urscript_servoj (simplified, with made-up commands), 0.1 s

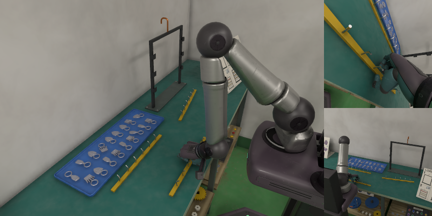R joints -20 50 13 136 59 -56 -38, 370 50 778, 0 -43 -90, 100 -2 1, 7, tips 17 30 106, 18 62 107, 7 43 74, -10 40 66, -21 39 60. Torso joints 675. Base. Camera 147 719 1496, 40 -74 -54, -89 -46 -1
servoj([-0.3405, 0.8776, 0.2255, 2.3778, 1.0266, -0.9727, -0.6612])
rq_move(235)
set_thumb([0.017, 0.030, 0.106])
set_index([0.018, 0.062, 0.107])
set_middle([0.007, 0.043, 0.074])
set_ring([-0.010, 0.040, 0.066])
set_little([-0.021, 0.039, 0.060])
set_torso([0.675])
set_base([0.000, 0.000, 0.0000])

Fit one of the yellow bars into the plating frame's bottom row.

servoj([-0.3417, 0.8837, 0.2256, 2.3791, 1.0242, -0.9701, -0.6618])
rq_move(255)
set_thumb([0.019, 0.047, 0.098])
set_index([0.021, 0.047, 0.099])
set_middle([0.007, 0.043, 0.071])
set_ring([-0.010, 0.040, 0.063])
set_little([-0.021, 0.039, 0.057])
set_base([0.000, 0.000, 0.0002])
